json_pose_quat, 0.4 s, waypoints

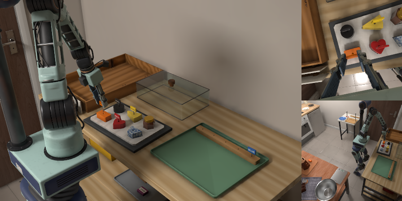R 352 267 115, 26 3 -97, 6 -100 -2, 35. Base. Camera -410 -1037 947, 55 68 -49, 76 -65 -5
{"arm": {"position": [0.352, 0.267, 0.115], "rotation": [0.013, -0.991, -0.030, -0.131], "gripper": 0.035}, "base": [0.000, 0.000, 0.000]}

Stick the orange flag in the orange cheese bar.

{"arm": {"position": [0.352, 0.267, 0.097], "rotation": [0.018, -0.991, -0.033, -0.129], "gripper": 0.030}, "base": [0.000, -0.001, 0.001]}
